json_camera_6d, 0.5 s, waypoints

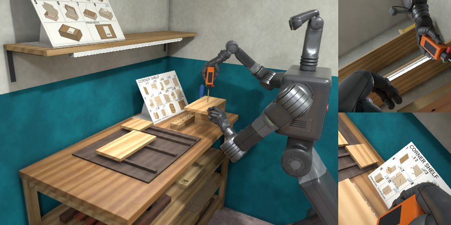R 243 -205 1745, -8 94 34, -98 -13 13, 36, tips 10 21 123, 22 71 125, 5 74 125, -13 71 122, -28 69 109. L 227 8 1628, -75 -26 60, -5 94 35, 26, tips 15 -26 124, 24 -67 125, 6 -67 125, -10 -41 66, -21 -39 60. Base. Camera 689, 3 -94 -34
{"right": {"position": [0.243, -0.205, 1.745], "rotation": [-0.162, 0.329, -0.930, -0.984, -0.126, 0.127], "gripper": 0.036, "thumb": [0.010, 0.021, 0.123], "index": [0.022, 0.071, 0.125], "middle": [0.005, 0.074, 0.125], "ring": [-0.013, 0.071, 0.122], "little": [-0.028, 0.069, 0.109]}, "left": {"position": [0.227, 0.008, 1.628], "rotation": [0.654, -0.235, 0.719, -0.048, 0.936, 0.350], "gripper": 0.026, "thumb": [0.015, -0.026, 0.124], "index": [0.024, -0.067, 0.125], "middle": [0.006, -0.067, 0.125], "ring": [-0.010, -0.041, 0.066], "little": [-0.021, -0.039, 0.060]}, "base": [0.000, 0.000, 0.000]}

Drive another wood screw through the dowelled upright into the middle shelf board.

{"right": {"position": [0.243, -0.184, 1.755], "rotation": [-0.177, 0.326, -0.929, -0.983, -0.106, 0.151], "gripper": 0.022, "thumb": [0.018, 0.047, 0.117], "index": [0.020, 0.054, 0.120], "middle": [0.005, 0.065, 0.123], "ring": [-0.012, 0.068, 0.121], "little": [-0.028, 0.068, 0.109]}, "left": {"position": [0.227, 0.008, 1.629], "rotation": [0.654, -0.233, 0.720, -0.047, 0.937, 0.346], "gripper": 0.026, "thumb": [0.015, -0.026, 0.123], "index": [0.024, -0.067, 0.125], "middle": [0.006, -0.067, 0.125], "ring": [-0.010, -0.041, 0.065], "little": [-0.021, -0.039, 0.060]}, "base": [0.000, 0.000, 0.000]}
